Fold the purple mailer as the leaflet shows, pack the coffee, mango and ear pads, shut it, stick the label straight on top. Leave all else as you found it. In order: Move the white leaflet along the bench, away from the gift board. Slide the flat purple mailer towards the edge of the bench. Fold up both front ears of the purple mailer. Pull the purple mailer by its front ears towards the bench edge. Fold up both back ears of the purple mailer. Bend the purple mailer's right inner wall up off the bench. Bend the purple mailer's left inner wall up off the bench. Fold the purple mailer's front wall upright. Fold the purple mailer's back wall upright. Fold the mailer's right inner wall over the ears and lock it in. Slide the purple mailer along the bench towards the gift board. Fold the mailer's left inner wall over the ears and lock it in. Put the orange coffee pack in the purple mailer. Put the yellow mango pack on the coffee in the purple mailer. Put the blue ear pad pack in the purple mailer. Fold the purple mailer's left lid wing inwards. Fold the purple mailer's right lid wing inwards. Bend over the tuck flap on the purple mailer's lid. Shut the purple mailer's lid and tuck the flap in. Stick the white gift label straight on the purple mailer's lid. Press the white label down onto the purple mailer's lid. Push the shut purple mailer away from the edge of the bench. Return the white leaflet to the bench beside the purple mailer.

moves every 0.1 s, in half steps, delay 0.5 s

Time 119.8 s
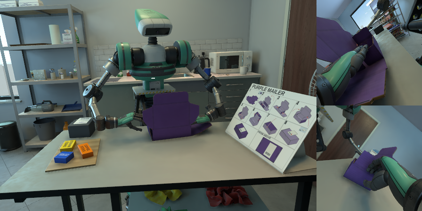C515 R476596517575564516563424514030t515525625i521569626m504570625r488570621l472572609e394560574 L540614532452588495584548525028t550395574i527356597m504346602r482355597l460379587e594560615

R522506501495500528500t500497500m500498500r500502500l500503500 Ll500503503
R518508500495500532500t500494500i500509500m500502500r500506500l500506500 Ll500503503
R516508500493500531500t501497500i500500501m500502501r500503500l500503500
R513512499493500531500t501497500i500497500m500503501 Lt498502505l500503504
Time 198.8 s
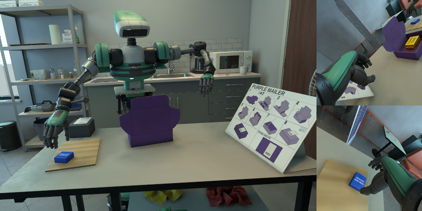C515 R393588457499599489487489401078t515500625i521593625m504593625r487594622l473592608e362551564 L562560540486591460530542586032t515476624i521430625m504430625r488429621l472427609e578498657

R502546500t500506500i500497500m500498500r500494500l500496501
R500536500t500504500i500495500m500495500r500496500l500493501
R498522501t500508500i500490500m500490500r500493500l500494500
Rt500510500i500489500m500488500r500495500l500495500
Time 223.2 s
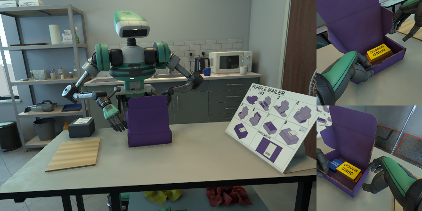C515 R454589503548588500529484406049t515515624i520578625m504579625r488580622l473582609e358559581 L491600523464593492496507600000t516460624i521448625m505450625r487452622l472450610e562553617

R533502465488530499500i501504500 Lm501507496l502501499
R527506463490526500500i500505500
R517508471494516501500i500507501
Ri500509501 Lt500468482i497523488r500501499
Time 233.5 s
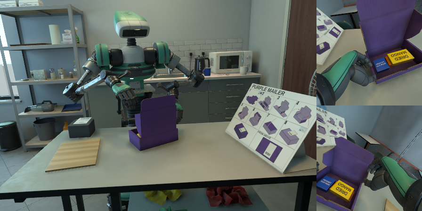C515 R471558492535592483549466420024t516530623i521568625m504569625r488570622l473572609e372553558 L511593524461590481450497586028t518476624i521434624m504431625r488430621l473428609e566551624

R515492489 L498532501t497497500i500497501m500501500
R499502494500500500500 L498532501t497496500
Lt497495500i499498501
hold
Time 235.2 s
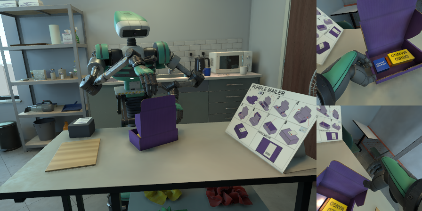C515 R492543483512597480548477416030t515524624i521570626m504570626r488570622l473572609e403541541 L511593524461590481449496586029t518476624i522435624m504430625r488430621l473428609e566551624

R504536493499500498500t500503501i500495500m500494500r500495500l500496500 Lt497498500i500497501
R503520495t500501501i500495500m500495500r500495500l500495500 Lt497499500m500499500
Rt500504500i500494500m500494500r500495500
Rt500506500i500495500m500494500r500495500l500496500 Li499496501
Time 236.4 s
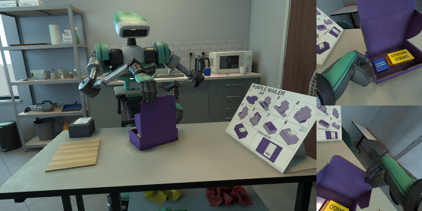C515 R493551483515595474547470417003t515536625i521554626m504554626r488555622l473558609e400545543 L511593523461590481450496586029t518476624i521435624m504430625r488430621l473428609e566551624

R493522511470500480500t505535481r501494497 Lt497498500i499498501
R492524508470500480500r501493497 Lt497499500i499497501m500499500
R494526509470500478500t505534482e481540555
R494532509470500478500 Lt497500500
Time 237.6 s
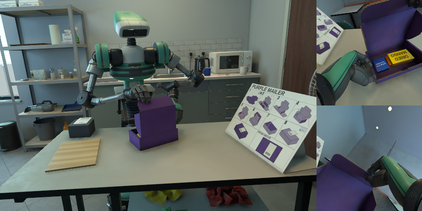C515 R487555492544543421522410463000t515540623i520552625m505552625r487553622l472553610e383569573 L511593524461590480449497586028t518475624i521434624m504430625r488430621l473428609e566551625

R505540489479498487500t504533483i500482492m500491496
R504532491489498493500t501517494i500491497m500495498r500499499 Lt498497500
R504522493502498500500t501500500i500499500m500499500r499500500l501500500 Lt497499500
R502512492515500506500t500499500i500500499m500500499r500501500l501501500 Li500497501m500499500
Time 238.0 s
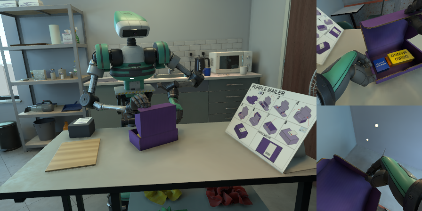C515 R486563493548518414509402485000t516539624i520551625m505552625r488551621l474551609e385572578 L511593524461590480449497586028t518475624i521434624m504431625r488430621l473428609e566551625

R501502494522500511500t500501499m500498499r500498500 Lt497500500
R501494496526500512500t500502499m500498499r501499500
R500490498526500512500t500501499i500499499m500499499r500500499l500501500
R501486496527500515500t500495499i500506499m501507499r500508500l500507500 Lt497497500
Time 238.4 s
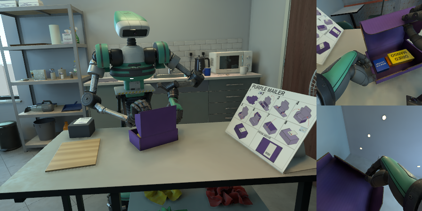C515 R487567493550500413500400500000t515538624i520553626m505553625r488552621l473551609e390570572 L511593524461590480449497586028t518475624i521434624m504431625r488430621l473428609e566551625

R503478497531500518500t500491500i500512500m500511500r499516501l499513501e509522549 Lt497496500i499498501m500501500
R503472495533500518500t500494500i501509500r500510500l499509500e522524553
R501472494531500518500t500493500i501511500m499511500r500508499l500510500
R501472494529500517500i501506500l499508500
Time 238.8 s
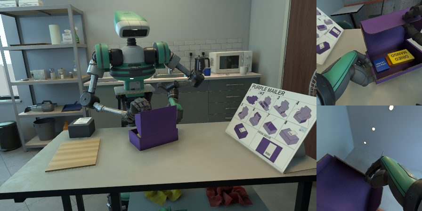C515 R487566493549516414508401486003t516536624i520554625m504554625r488553622l474552609e387571575 L511593524461590481449497586029t518476624i521435624m504430625r488430621l473428609e566551625

R504476493531500518500t500491500i501508500m500508500r500508500l500511500 Lt497498500i500497501
R501482494533500518500t499495501i500502501m500502501r500505501l499507500 Lm500499500
R498480501534500521500t500491501i500506501m500506501r500508500l500509500 Lt497499500i500496501
R493476511534500521500t500495500m500504500r500505500
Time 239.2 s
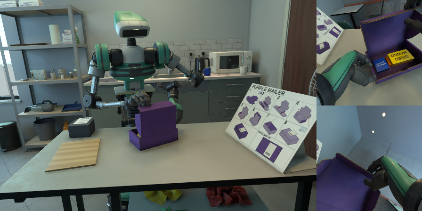C515 R486561493546540421519408465021t516529624i520565625m505565625r487565622l473563609e388575584 L511593524461590481449497586028t518476624i521434624m504431625r488430621l473428609e566551625

R489472520533498518500t500491500i500509500m500509500r500509500l500509500 Lt497500500
R489478522527498515500t500488500i500512500m500512500r500512500l500512500 Lt497498500i499497501
R493490511t500489500i500511500m500511500r500512500l500510499 Lt497496500m500501500
R499500498505500503500r500507500 Lt498495500i499498501
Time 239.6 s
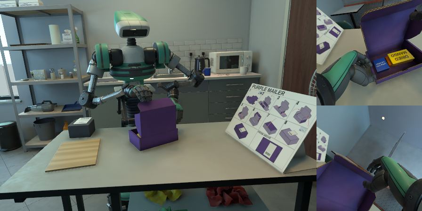C515 R486556493539562432530421446037t515521624i521573625m504573625r487573622l473574609e385571575 L511593524461590481449496586028t518476624i521435624m504431625r488430621l473428609e566551625

R501502494l500502500
Li500498501
Lt498497500
Lt497498500i500497501
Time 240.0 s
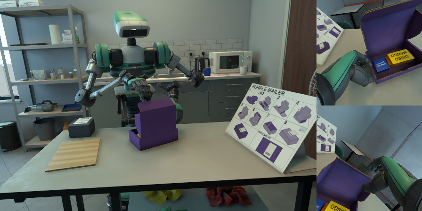C515 R483551499531579446539438432061t515509625i521585626m504585626r487585622l472588609e384564565 L511593524461590481449496586029t518476624i521435624m504430625r488430621l473428609e566551625

R509510490505500503500t500495500i500505500m500505500r500505500l500504498 Lt497499500m500499500
R522526478518500510500t500494500i500506500m500506500r500506500l500505498 Li499496501
R532536469529500515500t500496500m500504500r500504500l500504499 Lt497500500
R537540466533500518500t500493500i500507500m500507500r500507500l500505498
R534540471531500518500t500495500i500505500m500505500r500505500 Lt497498500i500497501
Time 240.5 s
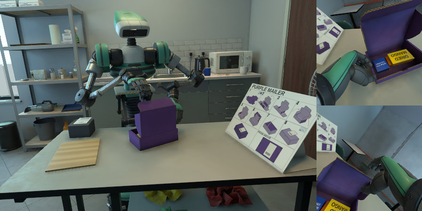C515 R483551499530579447540439431069t515505624i521589626m504589625r487590622l472591608e384564564 L511593524461590481450496586028t518476624i521434624m504431625r488430621l473428609e566551625

R525538481531502518500t500492499i500507499m500508500r500508500l500506497 Lt498496500i500498501m500501500
R514536491531502518500t500496500i500503500m500504500r500504500 Lt498494500
R509534498529500515500t500495499i500504499m500505500r500505500l500504498
R501532504527500515500 Lt497495500
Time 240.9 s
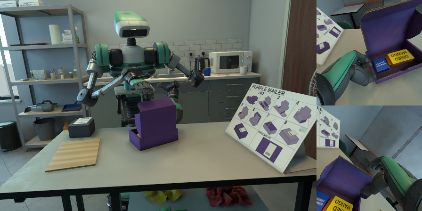C515 R487555496525587457543450425080t515500624i521594626m504594625r487595622l472596606e391562560 L511593524461590481449496586029t518476624i521434624m504430625r488430621l473428609e566551625

R495526513525500514500 Lt497497500i499498501
R486518525522500511500e504494493 Lt497498500i499497501
R478508542520500511500 Lt497499500m500499500
R473502543523500514500i500501500
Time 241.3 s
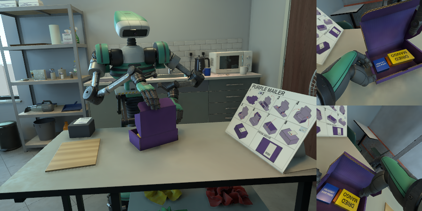C515 R492564493512597478548475416096t515491624i521603625m504603626r487603622l472602604e402558554 L511593524461590481450496586028t518476624i522435624m504431625r488430621l473428609e566551624

R480500532529500515500e511486488 Lt497500500i500496501
R487498520531500518500t500502501i500498501r501496500l500498501e514470477
R489500512533500518500t500506502i500495502m500497501r501494500l500496502e513460470
R490502506531500518500t500507502i500494502r500496500e511460470 Lt497499500
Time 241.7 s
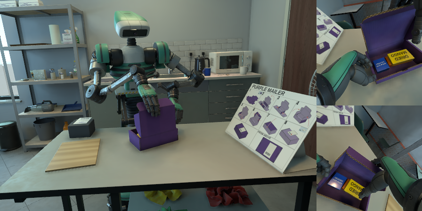C515 R491569498502600497550496413096t515489623i521604625m504605626r487606622l472604603e405556552 L511593524460590481450496586028t518476624i521434624m504431625r488430621l473428609e566551624

R491504502527500515500t500507502i500494502m500495500r500499500l500497502e510462474 Lt497497500i499497501
R492506498522500511500r500499500e507468479 Lt497496500m500501500
R496506493e499478485
R498508489t500502500i499495501m500497500e496488491
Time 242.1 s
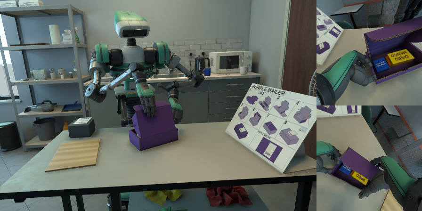C515 R485569507491598516549518415096t515489623i521607624m504607625r487605622l472603603e406553550 L511593524461590481450496586029t518476624i521435624m504430625r488430621l473428609e566551624

R501508488t500503500i499495501r500499500
R501508488t500504501i499494501m500497500l500499501 Lt498498500
R501508488t500506501i499494501m500496500r500499500l500498501 Li500497501m500499500
R501508488498500500500t500507501i499494501r500498500 Lt497499500
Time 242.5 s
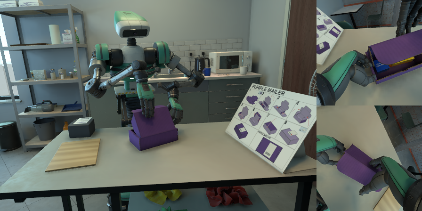C515 R483569509481592534546539420092t515497626i522603625m504604625r488602622l472599605e409545544 L511593523461590481450496586029t518476624i521435624m504430625r488430621l473428609e566551624

R498512489493500496500t500506501i499494501m500497501 Li500496501
R498516491485502492500t500505500i499494500m500498500r500498500l500499500 Lt497499500
R496516493483502492500t500505500i499495500m500498500r500498500 Lt497498500i499497501
R496516493482500490500t500501499i499498500m500499500 Lt497496500m500501500
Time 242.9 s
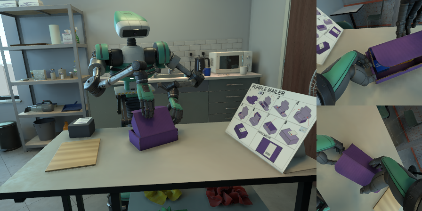C515 R483569508480591535546541421085t515500626i522599626m504601625r488601622l472598606e408543543 L511593524461590481450496586028t518476624i521434624m504431625r488430621l473428609e566551624

R498518493478500489500t500495499i500501500l500499501 Li499498501
R499518494475500486500r500499500
R499518496473500485500t499497499l500498501
R499518496473500485500r500499500 Lt498498500i500497501
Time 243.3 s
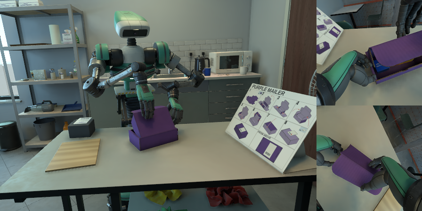C515 R483571506483594530547534419073t515508627i521593627m504597626r488599622l472596607e406545544 L511593524461590481450496586029t518476624i522435624m504430625r488430621l473428609e566551624

R501516496473500483500r500499500 Lm500499500
R503514497475500484500t500501500i500499500m500499500 Lt497499500
R501514494475500486500r500499500l500499500
R501514494477500486500m500499500r500499500
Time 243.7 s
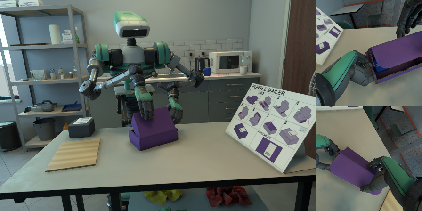C515 R483573505492599514549517414075t516505626i521593627m504596626r488597622l472595607e399549547 L511593524461590481450496586028t518476624i521434624m504431625r488430621l473428609e566551624

R501512494477500486500t500502500i500499500m500499500 Lt497498500
R501514496475500486500r500499500 Lt497497500m500501500
R500520500475500486500
R497526503473498485500t500502500i500499500m500499500r500499500l500499501 Li499498501
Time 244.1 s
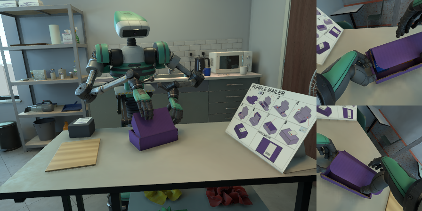C515 R483576505503600495549494413076t515504625i521593627m504596626r488596621l472593608e391554551 L511593524461590481450496586028t518476624i522434624m504430625r488430621l473428609e566551624

R494530507469498482500r500499500
R494526509473500485500t500502500i500498500m500499500r500499500 Li499497501
R499516506t500503500i500496500m500498500r500498500l500498501 Lt497498500m500499500
R502508499497500497500t500505500i499496500m500498500l500499500
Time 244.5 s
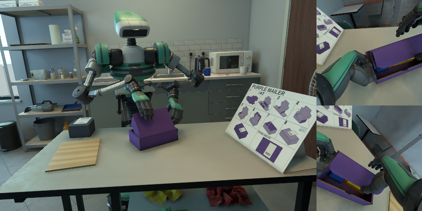C515 R484578504513597478548474416074t515504625i521591627m504595626r488595621l472592608e385558556 L511593524461590481449496586028t518476624i522434624m504430625r488430621l473428609e566551624

R503504497t500506500i499495500m500497500r500498500 Lt497499500
Rt500505500i500494500m500497500l500499500
Rt500505500i500492500m500496500r500498500l500497501 Lt498498500i500497501
Rt500505499i500490499m500494499 Lt498497500m500501500
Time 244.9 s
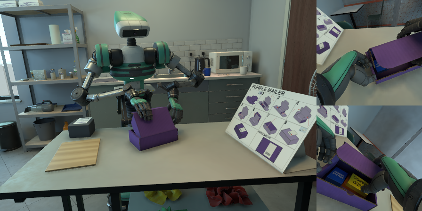C515 R483582506523588459544453423072t515506625i521592626m504594626r488594621l472592608e378562565 L511593524461590481450496586028t518476624i521435624m504431625r488430621l473428609e566551624

R500504500t500502500i500495500m500497500l500499500 Lt498496500i500498501
R501506504t500498500i500501500m500501500r500501500l500502499
R501506506502498500500t500499500i500498500m500499500r500499500l500501499
R502506507t500499500i500498500m500499500r500499500e495496497 Li499497501
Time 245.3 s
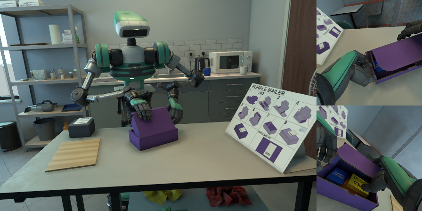C515 R483582506524587457543451424063t515512625i521590626m504591626r488591621l472589609e377563566 L511593523461590481450496586029t518476624i521435624m504430625r488430621l473428609e566551624

R502504507r500499500 Lt497497500
R502504509t500499500i500499501m500499500r500501500l500501500 Lt497498500m500499500
R502506509t500496501i500501501m500502500r500503500l500504500 Lt497499500i500496501
R502504507501500502500t500487501i500508501m500508500r500508500l500510497
R501502504503498503500t500481499i501512498m501514499r500512500l500513494
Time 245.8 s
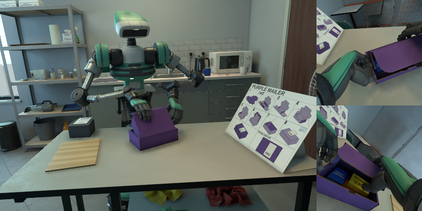C515 R483583507524587458543451424064t515513625i521592625m504592626r488591621l472589609e377563566 L511593524461590481450496586028t518476624i522435624m504431625r488430621l473428609e566551624

R502498500505498503500t500484498i501511497m501514499 Lt498497500i499497501m500501500
R501496496507500504500t500490498i501506498m500507499r500506500l500504498 Lt498496500i499498501
R501492496513500507500i500501500m499498500r500502500l500503498
R501488494518500510500i500498501l499503498
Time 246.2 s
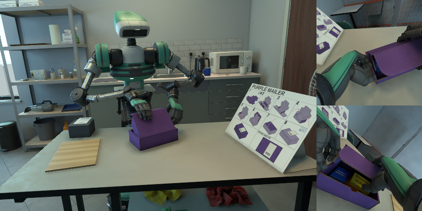C515 R483583509524587458543451424068t515511625i520594626m504594626r488593621l472591608e376563566 L511593524461590481450496586028t518476624i521435624m504430625r488430621l473428609e566551624

R501480494525502514500r500499500l499503498 Lt498497500
R503478495531502518500i500498501 Lt498498500i500497501
R503478495533500518500 Lm500499500
R503478495533500518500t500502501i500495502m500498501r500495500l500499501 Lt497499500
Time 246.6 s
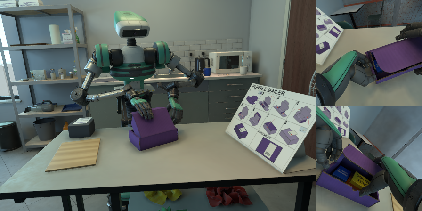C515 R483583510523589461545455423096t515491624i521607623m505609625r488605621l473601604e377562565 L511593524461590481450496586028t518476624i521434624m504431625r488430621l473428609e566551624

R504478493533500518500t500507502i500492502m500497501r500493500l500496502 Li499496501
R507480489533500518500t500507502
R507484487533500518500t500506501i500494501m500497500r500496500 Lt497497500i499497501
R508484485531500518500i500495501l500499501e549466467 Lt498496500i500498501m500501500
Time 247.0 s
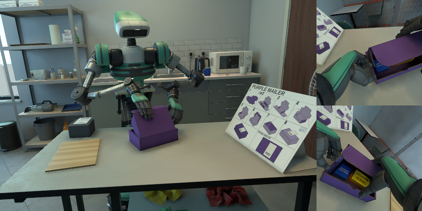C515 R482579510513596477548474416096t515490624i521606624m504606625r488605622l472602604e382559559 L511593524461590481450496586028t518476624i521434624m504431625r488430621l473428609e566551624

R508488483529500517500t500502501i500495501m500498500r500498500l500499501 Lt498495500
R509492481525500514500t500502501i500495501m500498500r500498500l500498501
R509496481522500511500l500498501 Lt498496500
R509498481518500510500 Lt497497500i499497501
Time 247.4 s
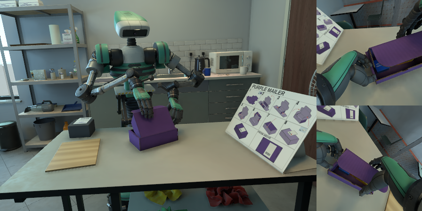C515 R483574510499600501550501413092t515495625i521601625m504604626r488599621l472598605e392555552 L511593524461590481450496586029t518476624i521435624m504430625r488430621l473428609e566551624

R506500485515500508500e524476487 Lt497498500m500499500
R503502486509500504500e511480488 Lt497499500
R503504486 Li500496501
R503508488 Lt497500500
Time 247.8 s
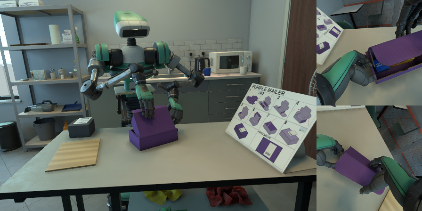C515 R484571509487597522549526416086t515499626i521598626m504601626r488596621l472597606e403548546 L511593524461590481450496586028t518476624i522434624m504431625r488430621l473428609e566551624

R503506488 Lt497499500
R502506490 Lt497498500i499497501
R502506492 Lt497496500i499498501m500501500
Lt498495500
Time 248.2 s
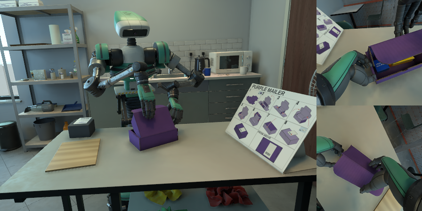C515 R485570507481593532547537420083t515500626i521596626m504600626r488596621l472596607e408543543 L511593524461590481450496586028t518476624i521434624m504430625r488430621l473428609e566551624

hold
R501504494498500500500 Lt498496500
Lt498497500i500498501
Lt497498500i500497501m500499500
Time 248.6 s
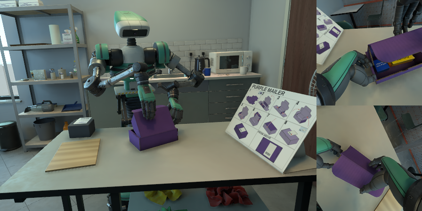C515 R485571505481593532547537420083t515500626i521595626m504600626r488596621l472596607e409543543 L511593524461590481450496586029t518476624i522434624m504430625r488430621l473428609e566551624

R501504496 Lt497499500
hold
Lt497500500i499496501
hold
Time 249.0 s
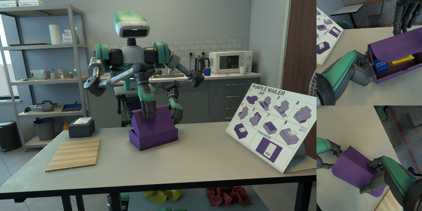C515 R485571505482593532547537420084t515499626i521595626m504600626r488596621l472596607e409543543 L511593524461590481450496586028t518475624i521434624m504431625r488430621l473428609e566551625

Lt497498500i499497501
Lt498496500m500501500
Lt498495500i500498501
hold
Lt498496500
R501504496 Lt497498500i499497501
Ri500499500 Lm500499500
Lt497499500
R501502496
Lt497500500i500496501
R498504500503500503500
R495508503509500504500e499490494 Lt498498500i500497501
R495508505513500507500e500484492 Lt498496500i499498501m500501500
R495508503513502507500m500499500e504484493 Lt498494500
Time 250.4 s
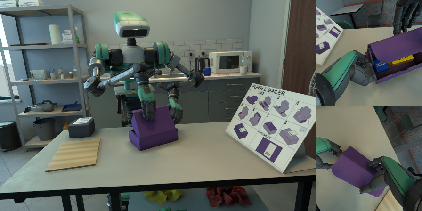C515 R485571505482593531547536419083t515500626i521595626m504600626r488596621l472596607e408543543 L511593524461590481450496586028t518476624i521435624m504430625r488430621l473428609e566551624

R498506501509502504500t500502500i500497500e502488492
R499506498t500503500 Lt498495500
Rt500504500i499495501m500498500r500499500 Lt498497500
Rt500505500i499494501m500497500r500498500l500499500 Lt497498500i500497501
R501502496t500506500i499493501m500496500 L501502496500500500500m500499500
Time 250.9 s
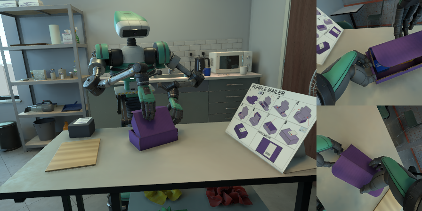C515 R484572506479591536546541421084t515500626i521597626m504600626r488596621l472596607e408541542 L511593524461590481450496586029t518476624i522435624m504430625r488430621l473428609e566551625

Rt500506500i500493500l500499500
Rt500506500i500493500m500496500r500498500l500499501
Rt500507499i500494500m500496500r500497500l500498501
Rt500507499i500493500m500496500r500496500l500497501
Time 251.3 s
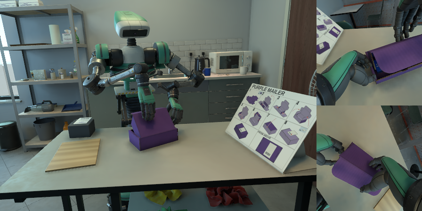C515 R484572507478589539544545423080t516503626i521596626m504600625r488595621l472596607e409540541 L511593524461590481450496586028t518475624i521434624m504431625r488430621l473428609e566551624

Rt500508499i500491500m500495500r500496500l500496502
Rt500502499m500494500r500493500l500494501 L500508502t500501500
R500502502t500499499m500494500r500491500l500491501 L499522504502498499500i500499500
R497500503t500500499i500492499m500493500r500490500l500491500 L498536508505498497500t500502500
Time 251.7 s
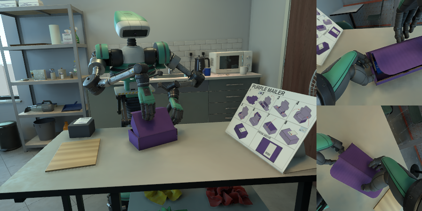C515 R484573506478589540544545423068t516511626i521591626m504596625r488593621l473594607e409540541 L511593523460590481450496587028t515474624i521433625m504430625r488430621l473428609e566551624

R498500501501498502500t500502499i500492499l500494500 L498538508507498498500
Rt500504499i500491499m500495499r500495500l500496500
R501504496504500501500t500506499i500491499m500495499r500496500l500496500 Lt499500501i498501501
R501504496t500507499i500491499m500495499r500496500l500496500 Lt499499501m500501500
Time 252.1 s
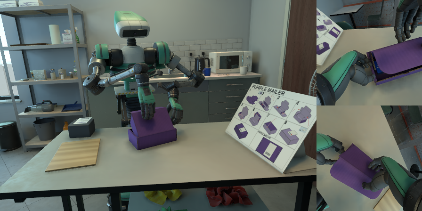C515 R484572506478589539544545423055t516518625i521585626m504589625r488587621l473589609e409540541 L511593523460590481450497586028t515473624i521432625m504430625r488430621l473428609e566551625

Rt500508499i500491499m500495500r500496500l500496500 Lt499498500i498501500
R501502496t500508499i500491500m500495500 L501502496500500500500t499499500
Rt500508498i500492499m500495500 L501502496
Rt500508498i500492499m500495500
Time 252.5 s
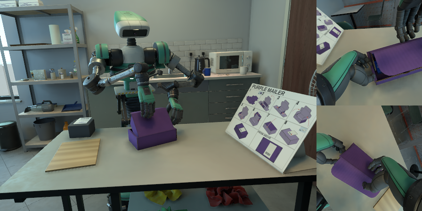C515 R484572507477589539545546423047t516519624i521580625m504582625r488577621l473579609e409539541 L511593523461590480449497586028t516473623i523431625m504430625r488430621l473428609e566551625

Rt500505499m500496500r499494500l500494500
Rt500499501i500499500m500498500
Rt500498501i500499500r500494500l500494500 Lt500501500
Rt500499501m500499501 L499516504502498499500t499502500i500499500m500499500
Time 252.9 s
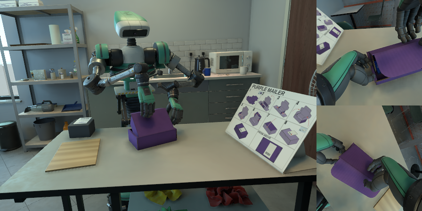C515 R484572507477589540544546423031t516528623i521571625m504575624r488573621l473575609e409540541 L511593523461590480450497586026t516472623i522431625m504431625r488430621l473428609e566551625

R500504502i500498500m500499500r500498500 L498530508506498499500
R500504500t500501500r500498500l500498500 L498534508t499502501
Rt500499500i500502501r500504500l500505500
Rr500508500l500507500 L497534505t498502501
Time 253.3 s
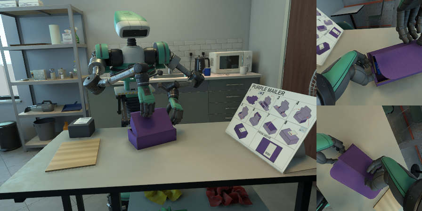C515 R484572507477588540544547423022t515531622i521566624m504570624r487568621l473570609e409539541 L511593523461590480450497586025t516472623i521432625m504431625r488430621l473428609e566551625

Rt500497501i500503501m500501501 Lt498502501
R501502494501500502500t500492501i501506501m500502501 Li499501501
Ri501506501r500501500
R501502494502500500500i501506500 L497534503507500498500
